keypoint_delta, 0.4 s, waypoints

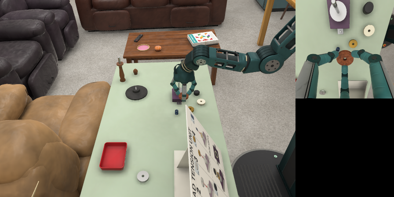R 115 732 876, 0 100 1, 82 1 -57, 40, tips 0 -27 152, 24 14 152, -25 15 153. Base. Camera 844, -5 65 76, 100 7 0

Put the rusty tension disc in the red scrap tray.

R509553387507501478495500516t500509497i488494496m512494496 B500500500
